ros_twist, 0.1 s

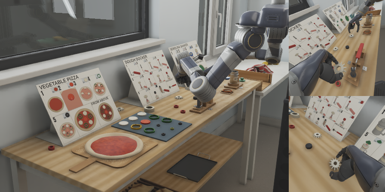R 526 -346 58, -11 33 -94, 95 31 0, 35, tips 15 12 124, 15 81 126, 7 43 74, -10 40 66, -21 39 59. L 457 39 146, -22 -26 -94, -75 66 -1, 20, tips 15 -22 124, 15 -70 126, 6 -45 65, -10 -42 58, -22 -41 52. Base. Camera -451 1774 713, 55 -78 -31, -82 -57 0

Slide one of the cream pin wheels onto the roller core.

right_twist: {linear: {x: 0.000, y: 0.000, z: 0.000}, angular: {x: 0.00, y: 0.00, z: 0.00}}
right_gripper: {position: 0.035}
right_thumb: {thumb_x: 0.000, thumb_y: 0.000, thumb_z: 0.000}
right_index: {index_x: 0.000, index_y: 0.000, index_z: 0.000}
right_middle: {middle_x: 0.000, middle_y: 0.000, middle_z: 0.000}
right_ring: {ring_x: 0.000, ring_y: 0.000, ring_z: 0.000}
right_little: {little_x: 0.000, little_y: 0.000, little_z: 0.000}
left_twist: {linear: {x: -0.022, y: -0.006, z: 0.013}, angular: {x: 0.00, y: 0.00, z: 0.00}}
left_gripper: {position: 0.005}
left_thumb: {thumb_x: -0.010, thumb_y: 0.020, thumb_z: 0.000}
left_index: {index_x: -0.010, index_y: -0.020, index_z: 0.000}
left_middle: {middle_x: 0.000, middle_y: 0.001, middle_z: 0.010}
left_ring: {ring_x: 0.000, ring_y: 0.000, ring_z: 0.000}
left_little: {little_x: 0.007, little_y: 0.000, little_z: 0.011}
cmd_vel: {linear: {x: 0.000, y: 0.000}, angular: {z: 0.00}}
